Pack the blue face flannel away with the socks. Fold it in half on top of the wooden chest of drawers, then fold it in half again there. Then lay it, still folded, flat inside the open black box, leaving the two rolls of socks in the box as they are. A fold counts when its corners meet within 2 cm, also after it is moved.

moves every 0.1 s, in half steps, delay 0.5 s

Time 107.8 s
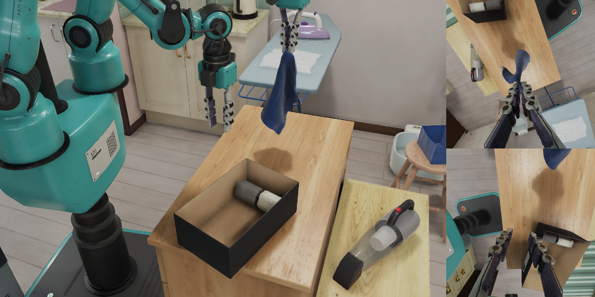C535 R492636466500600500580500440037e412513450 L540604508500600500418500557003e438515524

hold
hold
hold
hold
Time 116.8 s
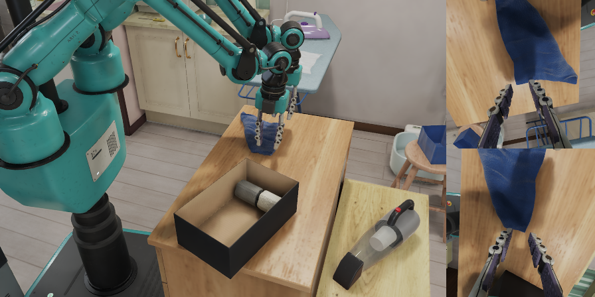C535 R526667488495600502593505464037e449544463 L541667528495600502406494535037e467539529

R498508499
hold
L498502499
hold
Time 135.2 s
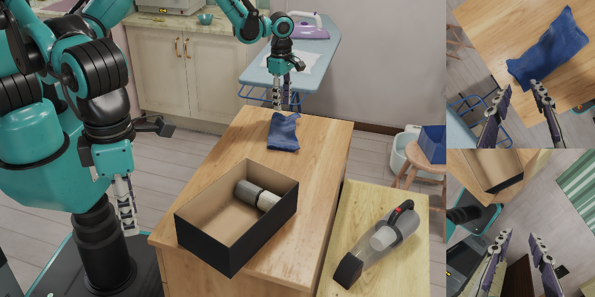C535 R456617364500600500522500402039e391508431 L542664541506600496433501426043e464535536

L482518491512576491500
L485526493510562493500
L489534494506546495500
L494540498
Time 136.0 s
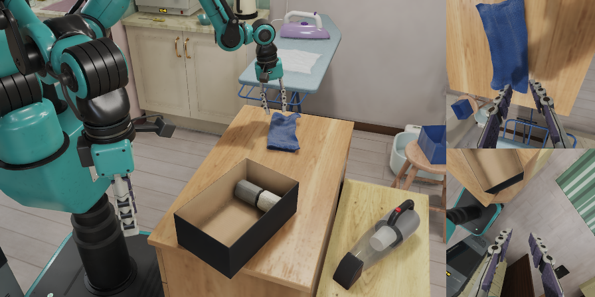C535 R456617364500600500522500402039e391508431 L536668538518598497402518508040e461532535

hold
hold
L496496502500500500488
L490494503500500500478
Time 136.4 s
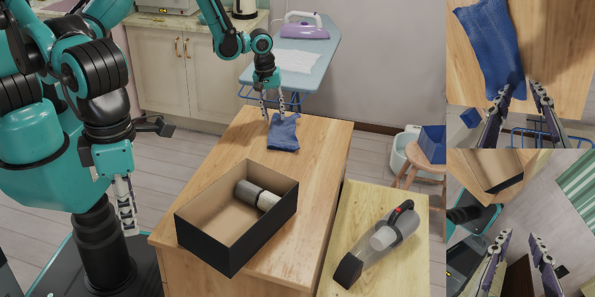C535 R456617364500600500522500402039e391508431 L536675537519598496404519520040e465537535

L488494503
L488494503500500500470
L488496503
L488498503500500500497
L490498503
L494498501500500500505
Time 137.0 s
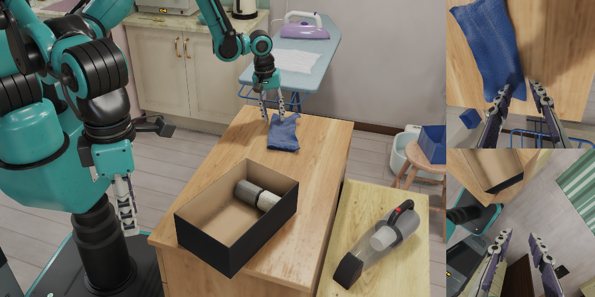C535 R456617364500600500522500402039e391508431 L535675537519598496404519520038e466537535

hold
L497498500500500500495
L499498502
hold
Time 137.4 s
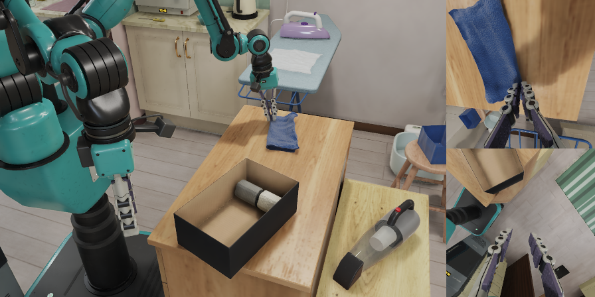C535 R456617364500600500522500402039e391508431 L533675538519598496404519520003e465536536

hold
hold
hold
hold
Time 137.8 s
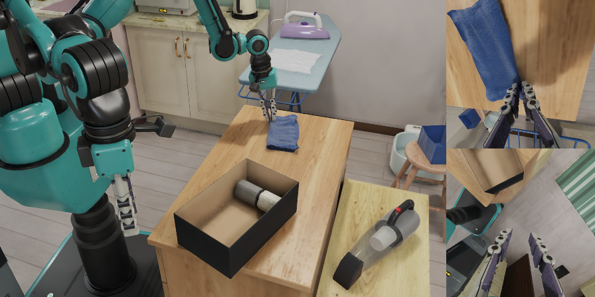C535 R456617364500600500522500402039e391508431 L533675538519598496404519520007e465536536

hold
hold
hold
L499500502
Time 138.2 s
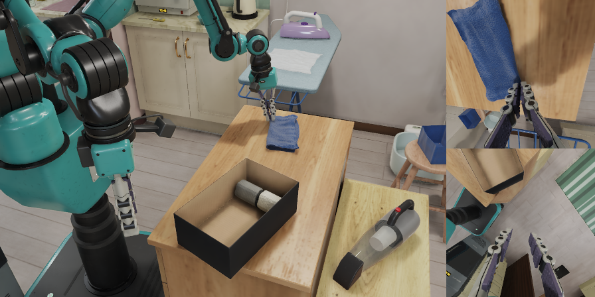C535 R456617364500600500522500402039e391508431 L533675538519598496404519520003e465536536

hold
hold
L499498502
hold
hold
L496492502
L492488504
L486490505
L486496505
L489500504
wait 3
L494494501500500500514
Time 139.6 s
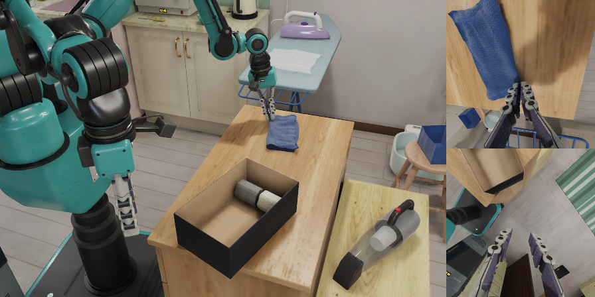C535 R456617364500600500522500402039e391508431 L532674538519598496404519520003e464535536

L490490503500500500520
L490472503500496500500
L493454502499490502516
L503450502496468505500
L512456501494446508504
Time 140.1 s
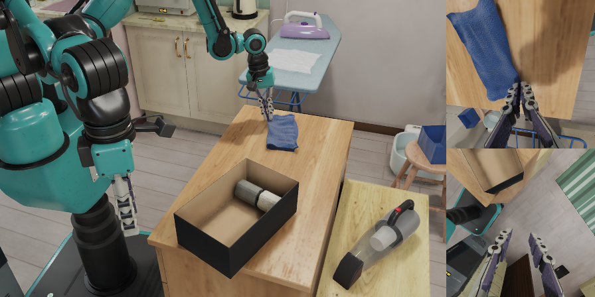C535 R456617364500600500522500402039e391508431 L531674539519598496404519520003e464535536

L520470503491428511500
L522478504490420513503
L524484506490416513500
L524488506490416513504
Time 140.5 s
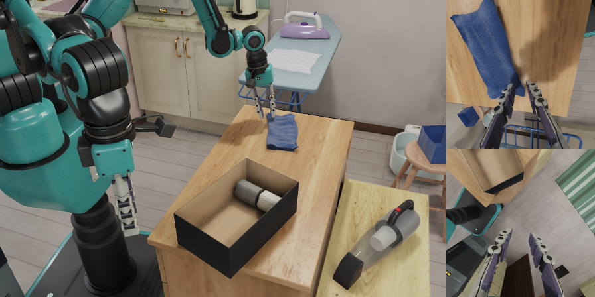C535 R456617364500600500522500402039e391508431 L529671539518598496403519518026e461532536

L524488506492416514500
L524490506492416514504
L524490506492416514500
L522490507490416513504
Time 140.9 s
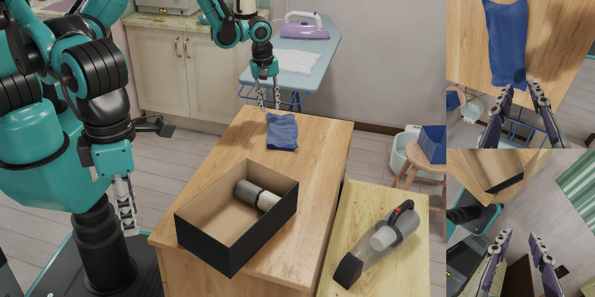C535 R456618364500600500522500402039e391508431 L532665539514599498402513482033e459530535

L522488507490416513500
L521490506490420513500
L519490505493432510500
L515492504494446508500
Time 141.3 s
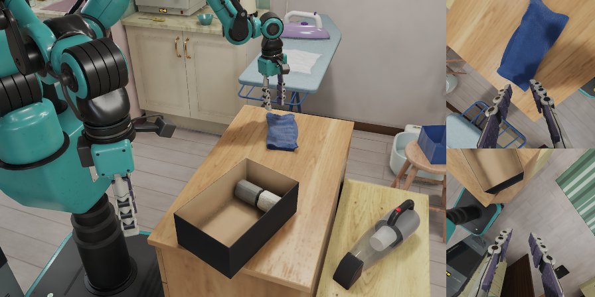C535 R456617364500600500522500402039e391508431 L536664540507600498421504438042e461532536

L508494503496466505500
hold
hold
hold
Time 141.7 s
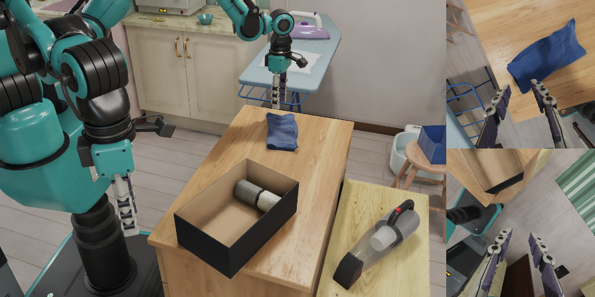C535 R456617364500600500522500402039e391508431 L540663541501600495454496411046e464535537

hold
L498516499
L500538497
L500560497500502500500
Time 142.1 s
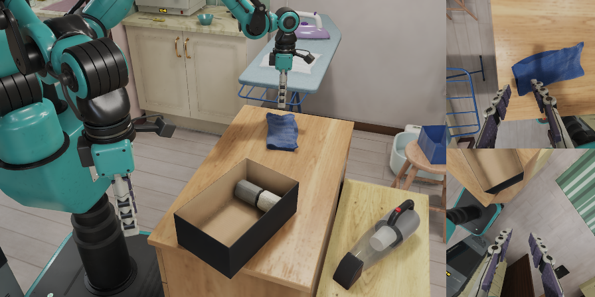C535 R456617364500600500522500402039e391508431 L542662542498600491483491402046e465536538

L500568497
L498562499
L498548499
L497528500
hold
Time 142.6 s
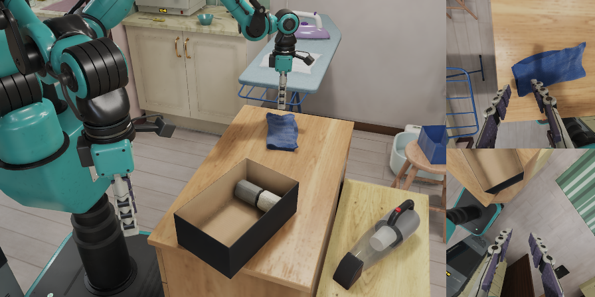C535 R456617364500600500522500402039e391508431 L542663542499600491483491402046e466538538

hold
hold
hold
L498504499499500502492
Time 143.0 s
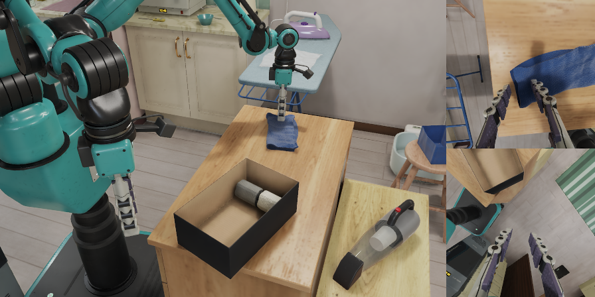C535 R456617364500600500522500402039e391508431 L543674541498600491482491402046e471544538

L496504495497500500482
L496504492494500501500
L496504489492500501476
L498504493490500503500
L498504493490500503490
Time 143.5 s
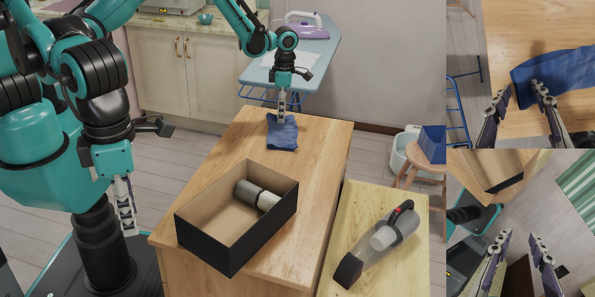C535 R456618364500600500522500402039e391508431 L543676541499600491482491402046e472545538

L499506492488502503500
L497506490489502501494
L496506489492500501494
L497506490
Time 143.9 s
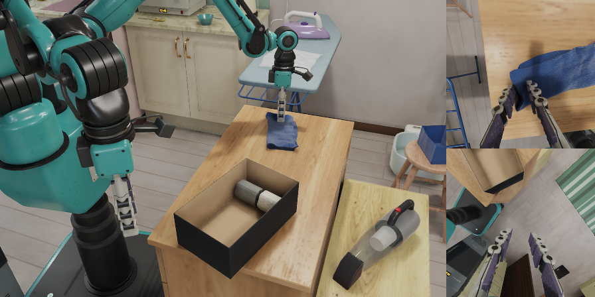C535 R456618364500600500522500402039e391508431 L542676540498599488482488402020e472545539

L497506490497500500500
hold
L498506496497500500490
L498506496
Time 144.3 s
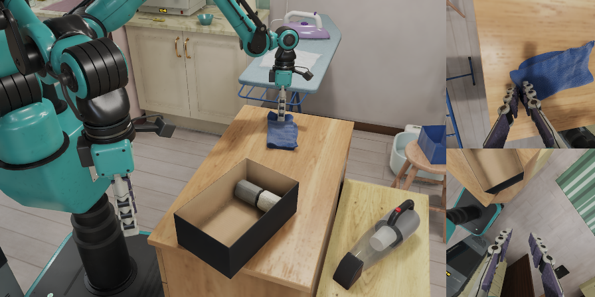C535 R456617364500600500522500402039e391508431 L542676538496598482482481403006e472546540

hold
L498506496500500500500
hold
hold
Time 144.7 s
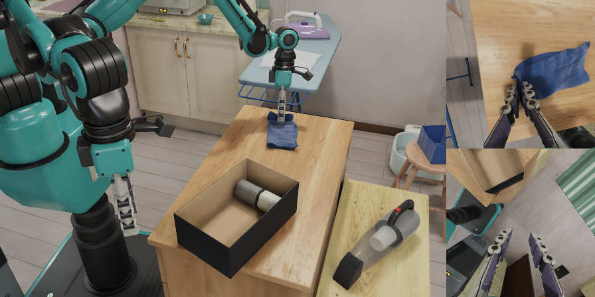C535 R456617364500600500522500402039e391508431 L542676538496598480482480404006e472546540

L500492497
L498476499
L498466499
L497458500
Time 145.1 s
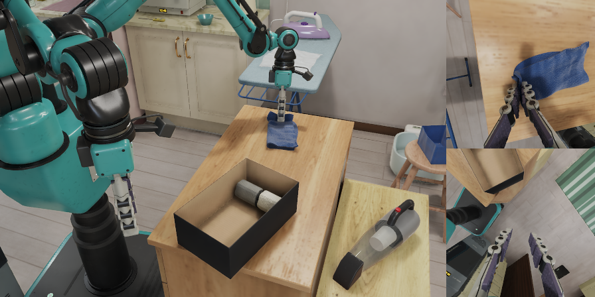C535 R456617364500600500522500402039e391508431 L542676537496598480482479404005e472547540

L497468500
hold
hold
hold
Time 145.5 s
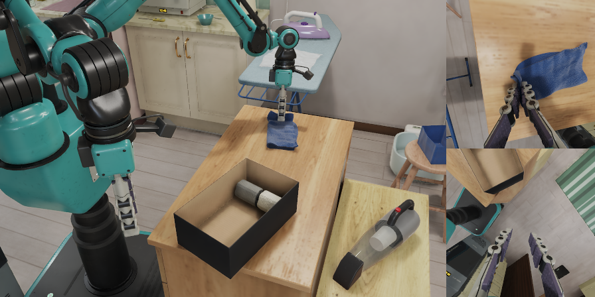C535 R457618364500600500522500402039e391508431 L542675537496598480482480404005e472546540

hold
hold
L497480485504500498500
L494464468510502497500
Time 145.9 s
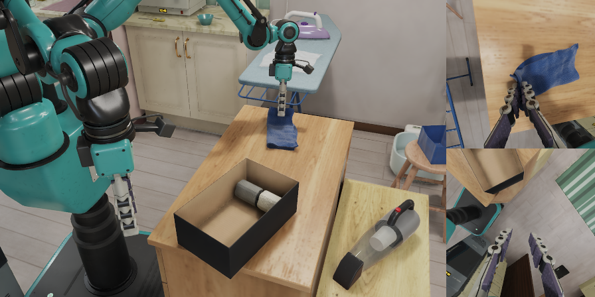C535 R456617364500600500522500402039e391508431 L542670537496598480482480404005e470543540

L492452448518504496500
L490450437524504496500
L492458425528504494500
L489468419530504493500
L489482416535506491500
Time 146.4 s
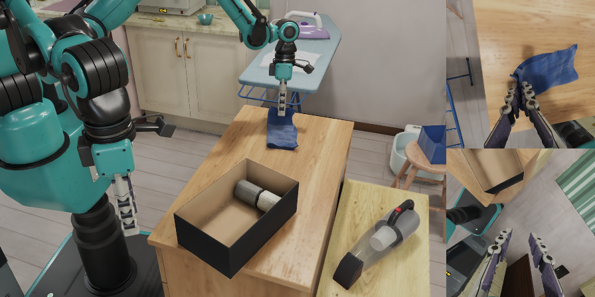C535 R456617364500600500522500402039e391508431 L542669536497598481482481404005e469542540

L488494415536506492500
L488508417536506492500
L490518424535506494500
L491528433533504493500
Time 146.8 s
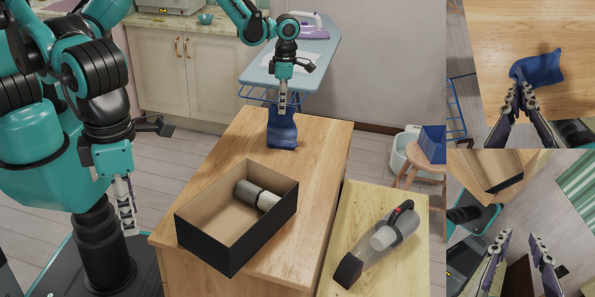C535 R456617364500600500522500402039e391508431 L540662526499600494480494402005e464535531

L492534438530504493500
L492536445528504494500
L493532454524504496500
L495522471517502498500
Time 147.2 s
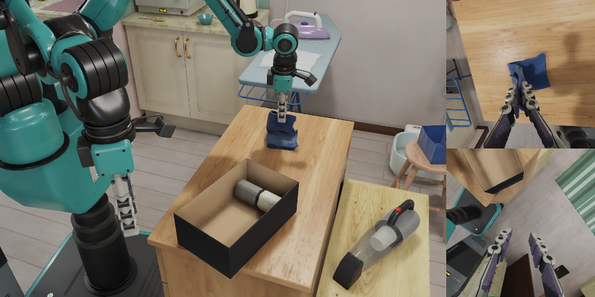C535 R456617364500600500522500402039e391508431 L539662511503599514477515404005e462534519

L497510485
hold
hold
hold
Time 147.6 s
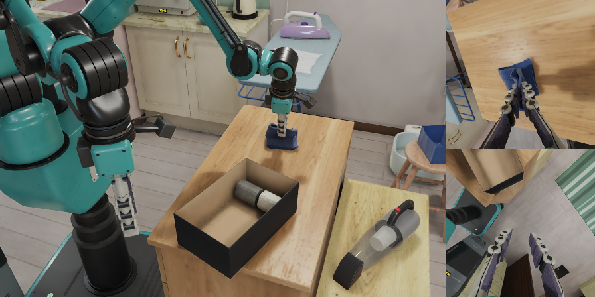C535 R456618364500600500522500402039e391508431 L538668501507595531475532409005e464539507

L505486516505504496500
L510476530512506494500
L511470541522508491500
R498496503 L511474541529508489500
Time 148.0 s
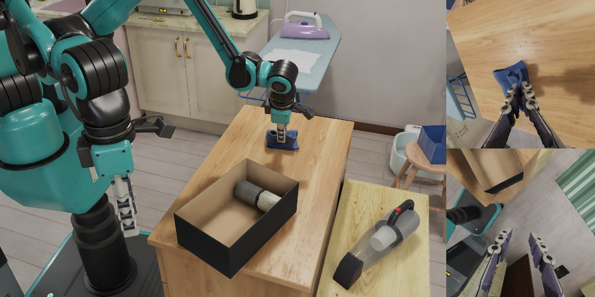C535 R456618364500600500522500402039e391508431 L537670498508593536475537411005e465543503

L508494526535508487500
L505514506541508486500
L500524490541508486500
L496524479537506488500
L493520477531504489500
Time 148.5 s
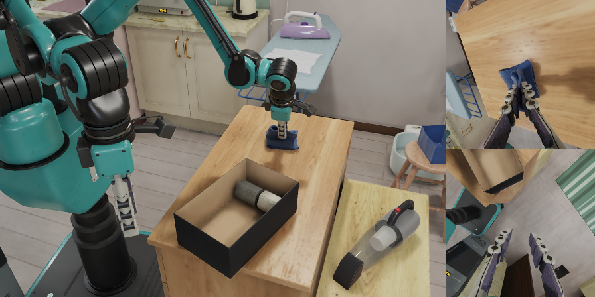C535 R456618364500600500522500402039e391508431 L538667502511591541473542413005e464542503

L491516475526504492500
L495510484518502493500
L496504492
hold
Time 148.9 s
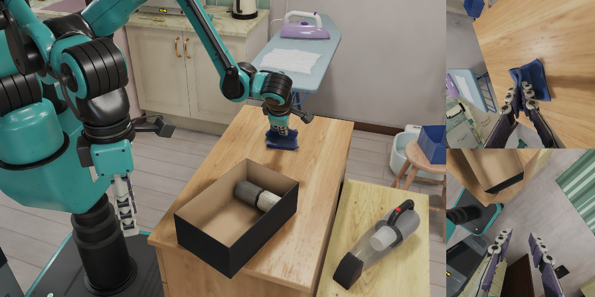C535 R456618364500600500522500402039e391508431 L540668504520579558473561425005e466547497

hold
hold
hold
L502482514489498504500
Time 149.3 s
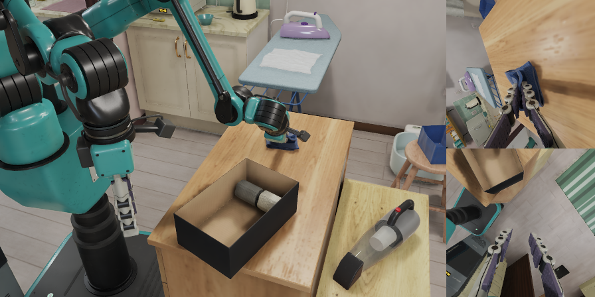C535 R456618364500600500522500402039e391508431 L539672500525568569475573437005e467556489

L505466526475496509500
L505452542460492512500
L505448552453490515500
L506452560452490513500
L509458567452492513500
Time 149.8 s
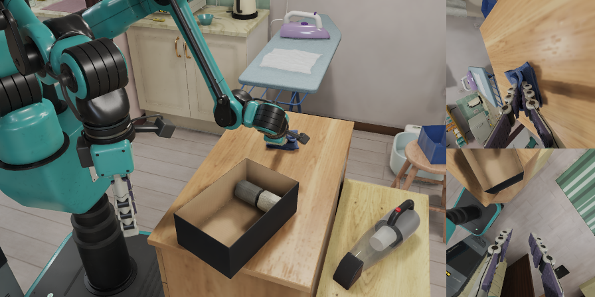C535 R456618364500600500522500402039e391508431 L539672500525567570476574437005e467557489

L509466573456494511500
L511474574459494511500
L509482570465496509500
L507490556475498506500
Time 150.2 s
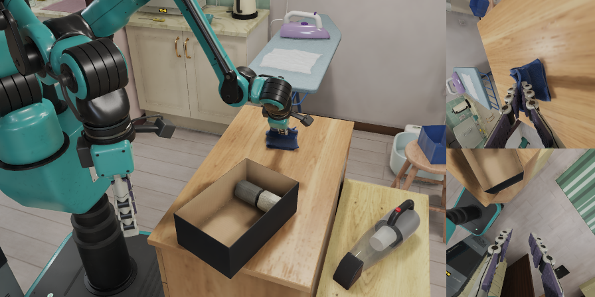C535 R456618364500600500522500402039e391508431 L540667504520577560474563427005e465546498

L501502521496500499500
L497512485518504493500
L493520457533504490500
L490522447540506488500
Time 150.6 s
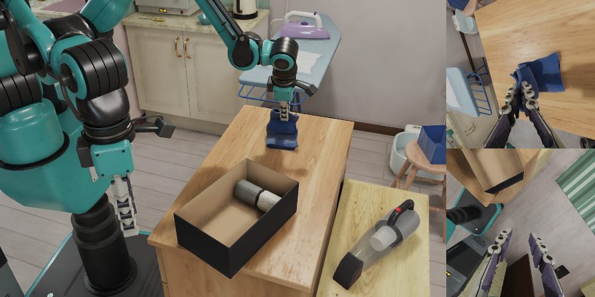C535 R456618364500600500522500402039e391508431 L542660516510593536474537411005e463536513

L490524447541506486500
L491524450540506488500
L489524451540504488500
L491524453536504490500
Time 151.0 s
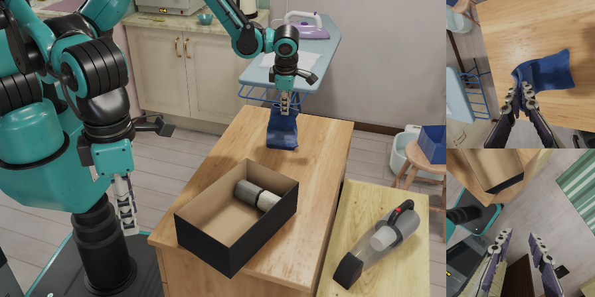C535 R456617364500600500522500402039e391508431 L542661522508595530474531408005e463535517

L490524457533502490500
L491522460527502491500
L491520463523500493500
L493516467519500495500
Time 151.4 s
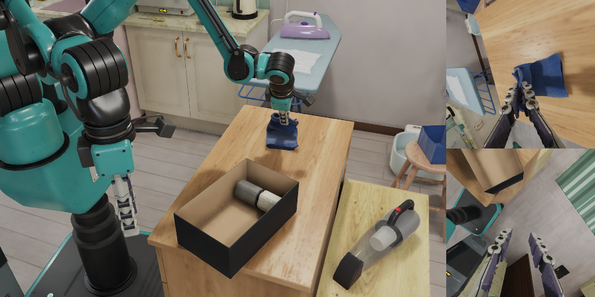C535 R456618364500600500522500402039e391508431 L541665513516585550474552419005e465541506

L496510476
hold
hold
hold
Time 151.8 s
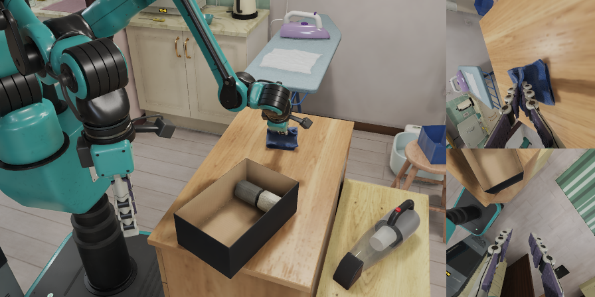C535 R456618364500600500522500402039e391508431 L540669505522573565477568431005e467551494

hold
hold
hold
hold
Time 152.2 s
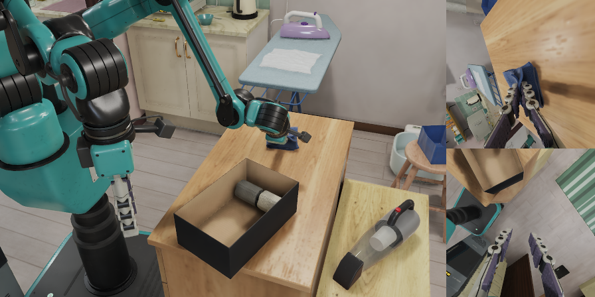C535 R456618364500600500522500402039e391508431 L539672500524567570478574437005e468557489

L499496504
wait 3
L495498494501500498500
L494500488
L494500488
hold
